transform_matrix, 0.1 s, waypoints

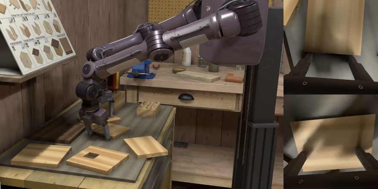R 541 -223 40, 0 0 -100, -88 -48 0, 110. L 547 -35 29, -22 -25 -94, -77 63 1, 80. Base. Camera 569 1449 595, -13 -96 -26, -99 12 2
right matrix: 0.481 -0.877 -0.001 0.541 -0.877 -0.481 0.003 -0.223 -0.003 0.000 -1.000 0.040; gripper: 0.110
left matrix: -0.594 -0.775 -0.217 0.547 -0.732 0.632 -0.252 -0.035 0.333 0.009 -0.943 0.029; gripper: 0.080
base: 0.000 0.000 0.000

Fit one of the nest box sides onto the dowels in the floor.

right matrix: 0.321 -0.947 -0.007 0.521 -0.947 -0.321 0.016 -0.228 -0.017 0.002 -1.000 0.030
left matrix: -0.587 -0.781 -0.216 0.547 -0.739 0.625 -0.252 -0.035 0.331 0.012 -0.943 0.029
